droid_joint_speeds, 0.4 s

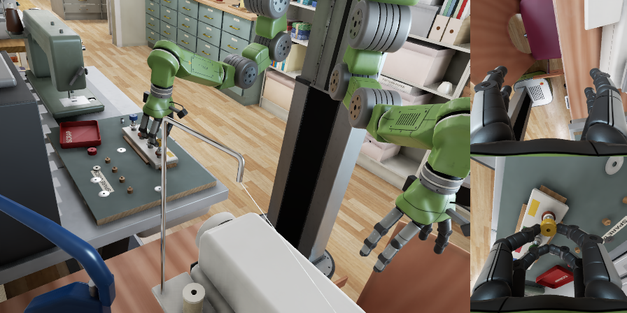R joints -8 -24 77 59 118 140 105, 477 -177 101, 6 -13 -99, 90 44 -1, 19, tips 18 -17 146, 18 18 146, -18 6 142, -18 -5 142. L joints 53 -17 95 38 114 155 -134, 333 526 181, 0 0 -100, 96 -28 0, 126, tips 18 74 147, 18 -74 147, -18 -74 147, -18 74 147. Torso joints 672. Base. Camera 904 660 625, -57 -63 -52, -78 61 12

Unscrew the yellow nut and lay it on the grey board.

[0.08, -0.18, 0.14, 0.00, 0.54, -0.42, -1.89, 0.96, 0.000, -0.018, 0.011, 0.000, 0.026, 0.018, 0.000, 0.023, 0.014, 0.000, -0.022, 0.014, 0.00, 0.00, 0.00, 0.00, 0.00, 0.00, 0.00, 0.00, 0.000, 0.000, 0.000, 0.000, 0.000, 0.000, 0.000, 0.000, 0.000, 0.000, 0.000, 0.000, 0.000, 0.000, 0.000, 0.000]
